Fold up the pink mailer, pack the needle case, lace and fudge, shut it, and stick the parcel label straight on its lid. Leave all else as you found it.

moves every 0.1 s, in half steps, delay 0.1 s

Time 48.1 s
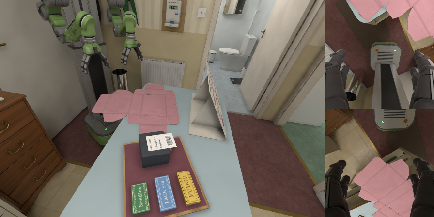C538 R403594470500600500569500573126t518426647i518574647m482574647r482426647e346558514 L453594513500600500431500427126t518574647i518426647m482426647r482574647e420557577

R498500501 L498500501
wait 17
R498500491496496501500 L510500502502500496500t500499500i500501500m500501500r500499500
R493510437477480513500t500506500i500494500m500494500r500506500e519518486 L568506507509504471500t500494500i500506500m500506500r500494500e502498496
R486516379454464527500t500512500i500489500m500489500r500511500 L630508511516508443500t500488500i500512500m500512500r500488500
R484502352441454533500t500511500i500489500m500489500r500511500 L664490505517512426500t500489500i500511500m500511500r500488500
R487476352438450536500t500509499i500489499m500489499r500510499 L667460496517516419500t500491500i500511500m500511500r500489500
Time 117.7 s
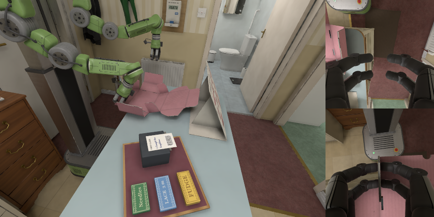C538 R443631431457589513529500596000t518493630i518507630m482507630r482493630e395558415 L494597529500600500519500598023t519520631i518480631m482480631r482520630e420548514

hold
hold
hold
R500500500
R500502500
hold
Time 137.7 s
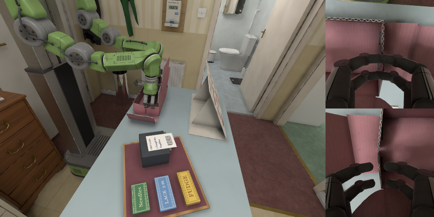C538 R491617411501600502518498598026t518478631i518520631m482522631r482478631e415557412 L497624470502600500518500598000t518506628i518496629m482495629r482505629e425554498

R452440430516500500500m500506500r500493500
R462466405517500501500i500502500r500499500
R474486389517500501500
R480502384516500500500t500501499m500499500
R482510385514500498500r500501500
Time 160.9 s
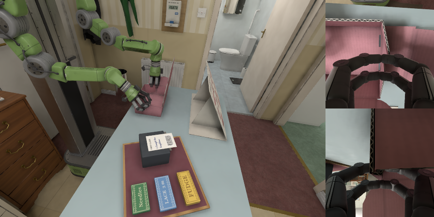C538 R489623414575565486519498598010t519489628i518515628m482505628r482495628e368569411 L496623470500600500519500598000t519507628i518496627m482495628r482506627e426553498

Lt500497498i500507496m500508496r500493496
L506496498t500501501i500501500m500501500r500499500
L506490498500502500500t500503501i500498501m500498501r500502501
L505488496500518500500i500497501r500502501
L503492495501538502500
L503496495501550502500t500496498i500506497m500506496r500495497
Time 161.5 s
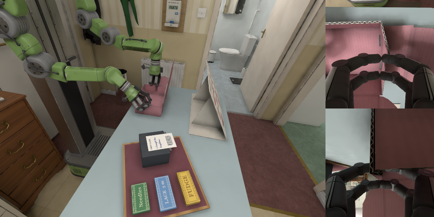C538 R489623414575565486519498598010t519489628i518515628m482505628r482495628e368569411 L496620470501600500527500596000t519510629i518494629m482493629r482508629e425553499

L505496493500554500500t500490495i500514491m500514491r500486491
R488560492 L502496493500554500500t500487492i500518487m500518487r500482487
L502496493500554500500t500492495i500513491m500514491r500486491
L502496493501552502500t500497498i500507496m500507496r500493496
L503496492501552502500t500501501i500501500m500501500r500499500
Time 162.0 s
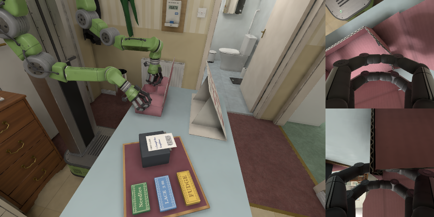C538 R489623414575565486519498598010t519489628i518515628m482505628r482495628e368569411 L495618469501600500571500570000t519507628i518496628m482495627r482506627e424554498

L503496492501554502500t500503502i500498502m500498502r500502502
L503498492500552500500i500497501m500498501r500502501
L503500495500536500500i500498500
Lt500496497i500506496m500505496r500495496
L506502498500504503500t500490493i500514490m500514490r500486490
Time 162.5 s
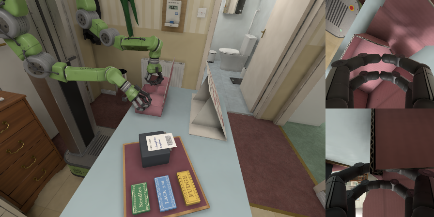C538 R489623414575565486519498598010t519489628i518515628m482505628r482495628e368569411 L494617468501600500591499541000t519509629i518495628m482493628r482507628e424554498

Lt500487491i500518487m500518487r500482487
Lt499491495i500513492m500513492r500487493
Lt499496498i500507496m500507496r500493497
Lt500501501i500501500m500501500r500499501
Lt500503501i500498501m500498501r500503501
L510506496m500498501r500503501
L512506495i500498501
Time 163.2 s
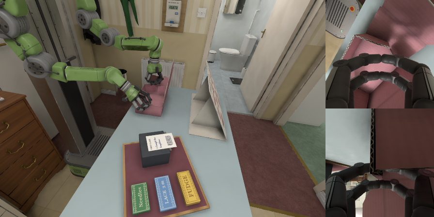C538 R489623414575565486519498598010t519489628i518515628m482505628r482495628e368569411 L494617468500600500591500540000t519509629i518496628m482494628r482507628e424554498

Lt500495497i500507496m500508496r500492496
Lt500489493i500515489m500516489r500484489
Lt500487492i500518487m500518487r500481487
Lt500492496i500511493m500512492r500488493
R488552492 Lt500497499i500506497m500506497r500494497
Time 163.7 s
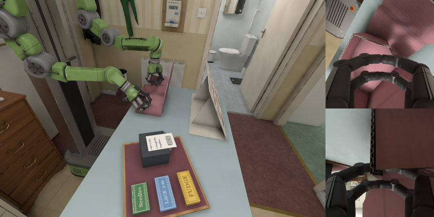C538 R489623414575565486519498598010t519489628i518515628m482505628r482495628e368569411 L495617468500600500591500541000t518507628i518496627m482495628r482506627e425554498

R492538494 Lt500502501i500499500m500500501r500500501
R497524497 L506504498t500503501i500498501m500498501r500502501
R500510500497498505500 Li500498501r500502501
R503502500t500507496i500489495m500490494r500510494
R503502500t500500499i500499500m500499500r500501500 Lt500495497i500507495m500507495r500493495
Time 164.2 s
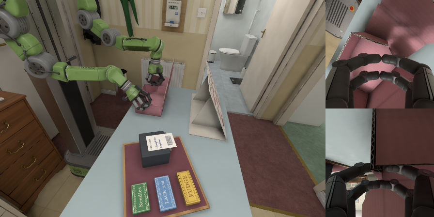C538 R489623414573567486519500598009t519490629i518515629m482505628r482495628e368569411 L496617467500600500591500541000t518510629i518494629m482493629r482508629e425554498

R501502502t500498500i500500499m500501500r500499500 Lt500489493i500515489m500515489r500484489
Rt500498500i500501500m500501500r500499500 Lt500487492i500518487m500518487r500482487
Rt500498500i500502500m500502500r500499500 Lt500492496i500512493m500512493r500488493
Rt500497500i500502500m500503500r500498500 Lt500497499i500506497m500506497r500494497
Rt500497499i500502499 Lt500502501i500500501m500500501r500501501
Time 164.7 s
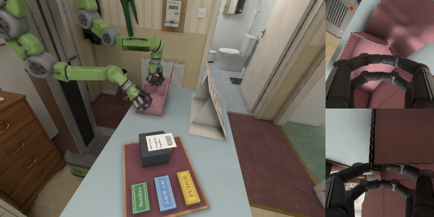C538 R490623415573567486519500598016t519486630i518518629m482507629r482492629e369569411 L496617467500600500591500541000t518507628i518496628m482495628r482506627e425554498

Rt500498499 Lt500503501i500498501m500498501r500503501
Li500498501m500498501r500502501
Rt500501500r500499500
R502502499499500493500 Lt500494497i500507495m500508495r500492496
R507500499496500480500 Lt500489493i500515489m500516489r500484490
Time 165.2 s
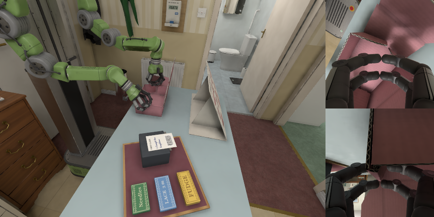C538 R490623415573567486519500598020t519485629i518520628m482509629r482491628e369569411 L496618467500600500591500541000t518510629i518495629m482493629r482508628e425554498

R511498498494500468500t500501500 Lt500487492i500518487m500518487r500482487
R513498499494500466500i500498500 Lt500492496i500512493m500513492r500487492
R508498501495500473500 Lt501497499i500506497m500506497r500494497
R504498502497500484500 Lt501502501i500500501m500500501r500500501
Lt500503501i500498501m500498501r500502501
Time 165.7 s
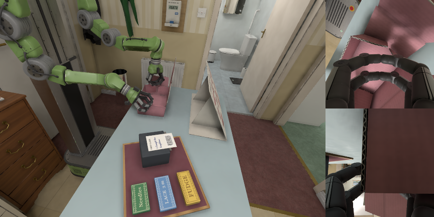C538 R492622414586548483519500598020t519485629i518520628m482509629r482491628e366571410 L496618467500600500591500541000t518508629i518496628m482495628r482506628e425554498

R501500502t500502500 Lr500502501
Rt500500501i500502502m500497502r500502502
R498500501 Lt500494497i500507495m500507495r500493495
Rr500503502 Lt500489493i500515489m500515489r500484489
Rm500496500r500504500 Lt500487492i500518487m500518487r500482487
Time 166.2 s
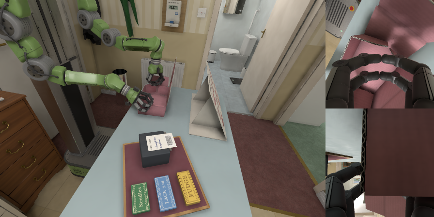C538 R493622414587547483519500598022t519484630i518522630m482507631r482492630e366571410 L496618467500600500591500541000t518508629i518496628m482494628r482507628e425554498

Rt500504499i500495498m500496497r500504498 Lt500492495i500512492m500513492r500487492
Rt500509496i500486494m500488492r500511492 Lt500497499i500506497m500507497r500493497
Rt500514492i500478488m500481485r500518486 Lt500502501i500499500m500501500r500499500
Rt500514491i500479488m500481485r500519485 Lt500503501i500498501m500499501r500501501
Rt500512494i500483491m500479485r500520486 Li500498501
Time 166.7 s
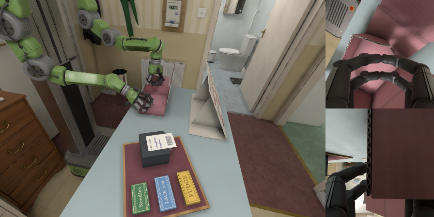C538 R493622414587547483519500598010t519490628i518515628m482505629r482494629e366571410 L496618467500600500591500541000t518509629i518495628m482494628r482507628e425554498

Rt500508497i500488495m500484490r500515491
Rt499504499i500494498m500490495r500510495 Lt500495497i500507495m500508495r500492495
Rt499503499r500509496 Lt500489493i500515489m500515489r500485489
Lt500487492i500518487m500518487r500482487
Rt500505498i500492497m500489494r500511495 Lt500492496i500512493m500512492r500488492
Rt500506497i500490495m500487492r500513493 Lt501497499i500506497m500506497r500494497
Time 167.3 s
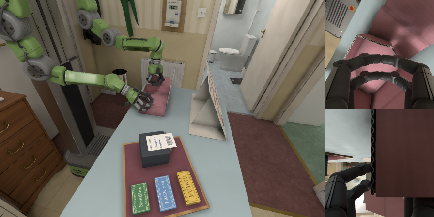C538 R493622414587547483519500598009t518491629i518516629m482505630r482494630e366571410 L496618467500600500591500541000t518507628i518496627m482495627r482506627e425554498

R494496500i500491496m500488493r500512494 Lt501502501i500500501m500499501r500501501
Lt500503501i500498501m500497501r500503501
R494496500i500489495m500485491r500514492
R497498500t501508496i500486493m500483489r500516490 Lt500500499i500500499m500501499r500499499
Rt501509494i500484491m500481487r500518488 Lt500493496i500510494m500510494r500490494
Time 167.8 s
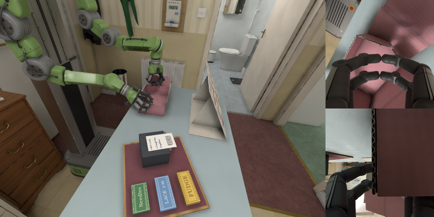C538 R492622414587547483519500598009t518491629i518516630m482505631r482494630e365571410 L496618467500600500591500541000t518510629i518495629m482492629r482508629e425554498

Rt500510493i500482489m500480485r500520486 Lt500487492i500517488m500518488r500482488
Rt500507495i500487492m500484489r500516490 L500498497497492503500
Rt500504498i500492496m500489493r500511494 L502494487489478509500t500494496i500510493m500510494r500490494
Rt500505497i500490495m500487492r500513493 L506490479483464517500t500499499i500504498m500504498r500496498
Rt500504498i500492496m500489493r500511494 L509488476480458520500t500503502i500498502m500498502r500502502
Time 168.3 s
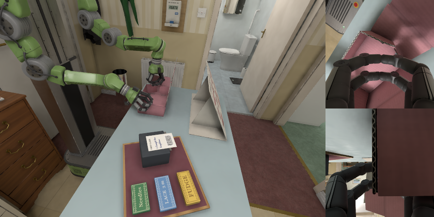C538 R492622414587547483519500598009t519491629i518516630m482505631r482494630e365571410 L496617465494600493585509553000t518508628i518497628m482495628r482506627e428552497

L509490476480456523500i500497501
L507494475479458521500r500502501
L506496473479458521500t500499499i500501499m500501499r500499499
L504498475479458521500t500493496i500510494m500510493r500490494
L504500475479456521500t500487492i500517488m500518487r500482488
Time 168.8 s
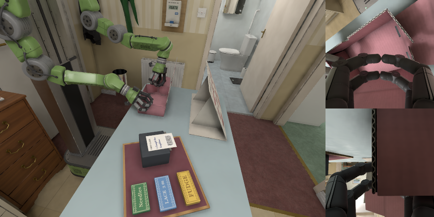C538 R492622414587547483519500598009t519491630i518516630m482505631r482494630e365571410 L498615458482595473559532574000t518509629i518495628m482493629r482508628e435548498

Rt500505498i500491496m500487493 L504502475480456520500i500516488
L504504475480458520500t500494496i500510493m500511493r500490494
L504504475479458521500t500499499i500504498m500505498r500496498
L504504475479458521500t500503501i500498501m500498501r500502501
Rt500506497i500490495r500513493 L503506473479458521500t500503501r500502501
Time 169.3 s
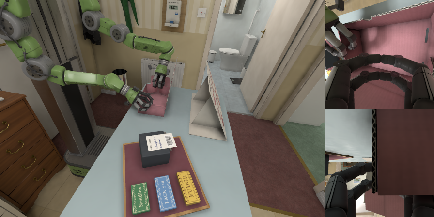C538 R492622414587547483519500598009t519491630i518516630m482505631r482494631e365571410 L500616450480584450519554582000t518508628i518496628m482495628r482506628e439547499

L503506473480458520500i500498501
L502504475480456520500t501500500i500501500m500501499r500499500
L501502477483462517500t500493496i500510494m500511494r500490494
L499502487489480509500t500487492i500517488m500517488r500483488
L499500496494494502500m500516488
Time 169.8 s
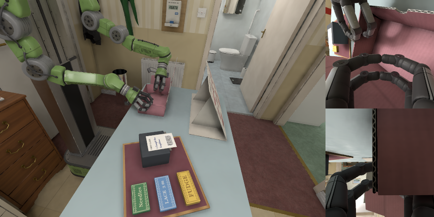C538 R492622414587547483519500598009t519491630i518516630m482505632r482494631e365571410 L501617443487572431481566573000t518508628i518497628m482494628r482507628e437550501

Lt500494497i500510494m500511493r500489493
Lt500499499i500504498m500504498r500496498
Lt500503502i500498502m500498502r500502502
Li500497501m500497501
L494498502r500502501
L491496502t500497497i500505496m500505496r500495496
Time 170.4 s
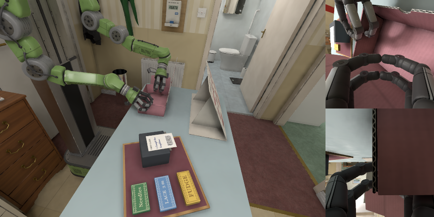C538 R492622414587547483519500598009t519491630i518516630m482505632r482494631e365571410 L501617443488570430480567571000t518510630i518495629m482493629r482507629e436550502

L491494502t500490493i500514490m500514490r500486490
Lt501487491i500518487m500518487r500482487
Lt501492495i500512492m500513491r500487491
Lt500497498i500506496m500507496r500493496
Lt500502501i500501500m500501500r500499500
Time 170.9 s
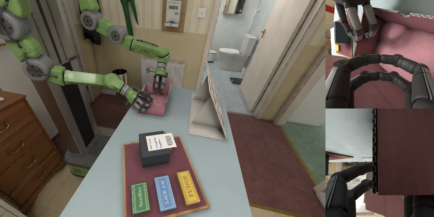C538 R492622414587547483519500598009t519491630i518516630m482505632r482494631e365571410 L500617443488571430481567571000t519507627i518496627m482495627r482506627e435550502

Lt500504502i500497502m500498502r500503502
Lt500512510i500486511m500489510r500514512
Lt500536520i500460521m500461521r500538521
Lt500552518i500439518m500439519r500559518
Lt500552507i500443507m500442508r500556506
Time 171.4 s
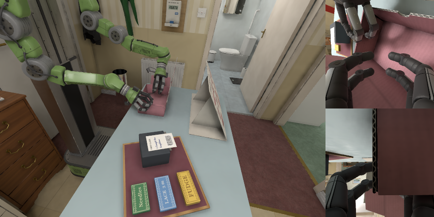C538 R492622414587547483519500598009t519491630i518516630m482505632r482494631e365571410 L500617443488571430481567571045t519533645i518472645m482471645r482530646e435550502

Lt500530499m500465498r500534498
Rr500512493 Lt500515497i500485496m500487496r500514496
Rm500488492r500511493 Li500496498r500503498
Lm500500499r500500499
L497500500t500495500i500505500m500505499r500495500
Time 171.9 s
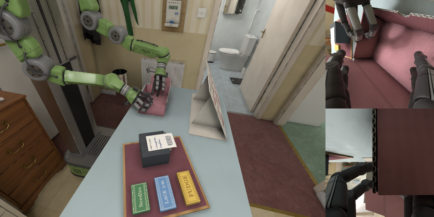C538 R492622414587547483519500598009t519491630i518516630m482505632r482494631e365571410 L500617443488571430481567571126t519576647i518425647m482425647r482575647e435550502

L497502497t500493500i500505500r500495500
Rt500505497r500512493 L498504494i500504500
Rm500489492r500511493 L499504493t500497500i500504500m500503500r500497500
Rm500487492r500512493 L499504493t500497500i500504500m500505500r500496500
L501504492i500504500m500505500r500496500
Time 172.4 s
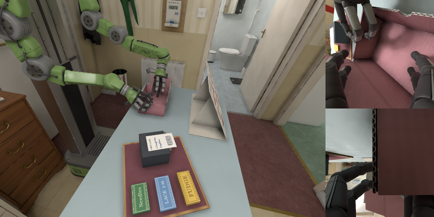C538 R492622414587547483519500598009t519491630i518516630m482505631r482494631e365571410 L500618442488570430480567571121t519569647i518432647m482431647r482569647e435551502

L501504492t500497500i500504500m500504500r500496500
L499504493t500497500i500504500m500504500r500496500
L498504494i500504500m500504500
L499504493t500497500i500504500m500504500r500497500
L499504493t500497500i500504500m500504500r500497500
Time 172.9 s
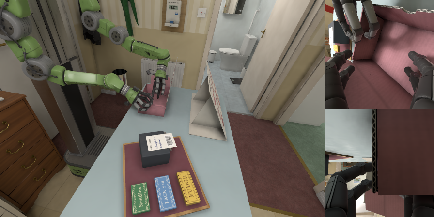C538 R492622414587547483519500598009t519491630i518516630m482505631r482494631e365571410 L500619440488570430481567571109t519564647i518439647m482439647r482562647e436551501

L499504493t500497500i500504500m500504500r500497500
L499504493t500497500i500504500m500504500r500497500
L499504493t500497500i500504500m500504500r500497500
L499504493t500497500i500504500m500505500r500497500
L499504493t500497500i500504500m500505500r500496500
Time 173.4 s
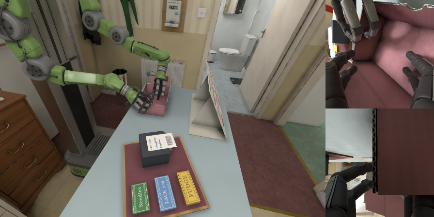C538 R492622414587547483519500598009t519491630i518516630m482505631r482494631e365571410 L501621438488571430481567571098t519559647i518444647m482444647r482558647e437551500

L499504493t500497500i500504500m500505500
L499504493t500497500i500504500m500505500r500496500
L499504493t500496500i500504500m500505500r500496500
L498504494i500504500m500505500
L498506494t500496500i500504500m500505500r500496500
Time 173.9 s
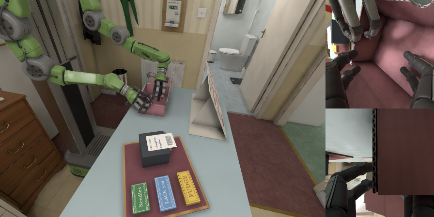C538 R492622414587547483519500598009t519491630i518516630m482505631r482494631e365571410 L501622436488571430481567571088t519554647i518450647m482452647r482553647e438551499

L499504493t500496500i500504500m500505500r500496500
L500504494i500504500m500505500r500496500
L500504494t500496500i500505500m500505500r500496500
L499506493t500496500i500505500m500505500r500496500
L499504493t500496500i500505500m500505500r500496500
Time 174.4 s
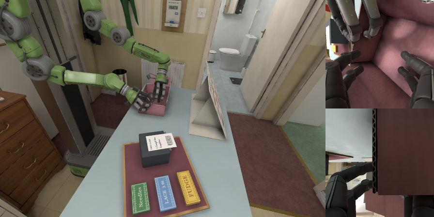C538 R492622414587547483519500598009t519491630i518516630m482505631r482494631e365571410 L501624435488570430481567571076t519548647i518456647m482459647r482547647e439552498

L499502493t500497500i500505500m500505500r500496500
L499504493t500497500i500505500m500505500r500496500
L499504493t500496500i500505500m500505500r500495500
L499504493t500496500i500505500m500505500r500495500
L499504493t500495500i500505500m500505500r500495500
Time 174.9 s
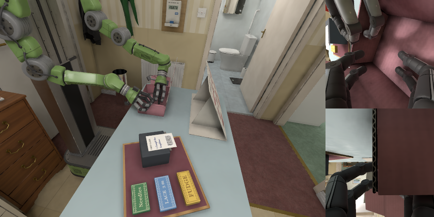C538 R492622414587547483519500598009t519491630i518516630m482505631r482494631e365571410 L501625432488570430481567571063t519542647i518463647m482466647r482541647e440552497

L499506493t500495500i500505500m500505500r500495500
L499504493t500495500i500505500m500505500r500495500
L499504493t500495500i500505500m500505500r500495500
L498504491t500494500i500506500m500505500r500495500
L496504490t500494500i500506500m500505500r500495500
